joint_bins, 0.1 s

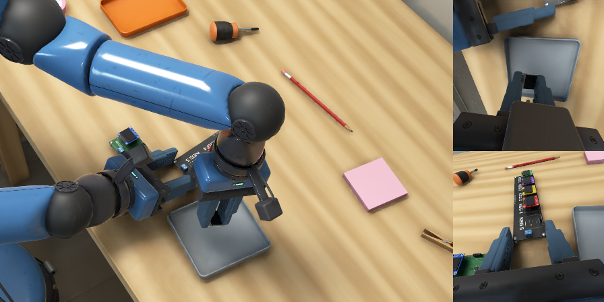R joints -39 18 58 64 -23 108, 522 243 868, 43 81 -40, 88 -47 0, 49. L joints -2 35 61 8 -103 132, 608 162 910, -13 -14 -98, 77 61 -19, 22. Torso joints 744. Camera 761 -370 1844, -15 56 -81, 93 35 7

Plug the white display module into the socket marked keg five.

128 128 128 128 128 128 109 129 126 131 127 127 99 34 128
